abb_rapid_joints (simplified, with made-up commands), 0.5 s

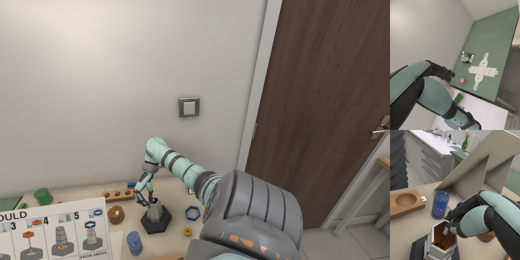R joints 18 40 10 60 126 -133 -18, 352 -421 126, -41 23 -88, 49 87 0, 0, tips 14 34 105, 21 44 106, 6 45 105. L joints -34 93 73 110 134 -108 51, 307 469 558, 0 0 -100, -100 0 0, 81, tips 13 10 103, 18 -89 104, 3 -90 105. Torso joints 395. Base. Head -67 33. Camera 32 -81 747, 32 -77 -56, -92 -39 1
T_ROB_R: MoveAbsJ [17.6,40.3,10.1,59.6,126.2,-133.3,-18.2], v10, fine, tool0;
T_ROB_R: g_MoveTo 0.0;
T_ROB_R: Set_thumb [13.6,33.9,104.9];
T_ROB_R: Set_index [21.3,43.7,105.5];
T_ROB_R: Set_middle [6.2,44.6,105.1];
T_ROB_L: MoveAbsJ [-34.3,93.0,72.6,110.0,133.7,-107.7,51.4], v10, fine, tool0;
T_ROB_L: g_MoveTo 80.6;
T_ROB_L: Set_thumb [12.7,10.3,103.3];
T_ROB_L: Set_index [17.8,-89.0,104.3];
T_ROB_L: Set_middle [3.4,-89.5,105.3];
Set_torso [395.1];
Set_base [0.0,0.0,0.0];
Set_head [-67.3,33.5];

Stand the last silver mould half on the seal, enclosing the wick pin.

T_ROB_R: MoveAbsJ [18.2,39.5,10.4,57.4,124.1,-132.7,-20.4], v20, fine, tool0;
T_ROB_R: Set_thumb [15.2,53.0,96.9];
T_ROB_R: Set_index [18.0,34.8,101.8];
T_ROB_R: Set_middle [5.0,37.1,101.0];
T_ROB_L: MoveAbsJ [-34.3,93.2,72.5,110.0,133.6,-107.6,51.5], v10, fine, tool0;
Set_head [-67.2,33.5];
